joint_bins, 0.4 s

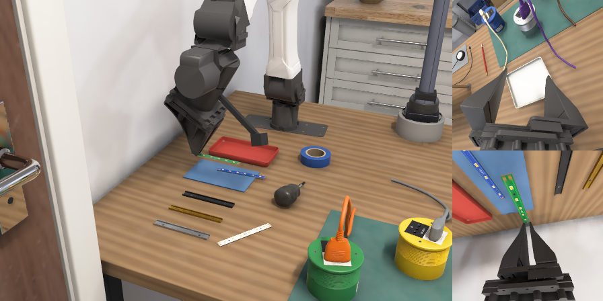R joints -10 8 109 61 120 85, 353 -400 842, -6 -49 -87, 99 -10 -1, 9. L joints -27 -56 156 38 65 115, 296 299 905, 73 -10 -67, -53 -70 -48, 75. Camera 1135 -68 1282, -84 -29 -46, -33 94 0

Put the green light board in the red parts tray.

125 63 196 126 127 124 18 128 128 128 128 128 128 255
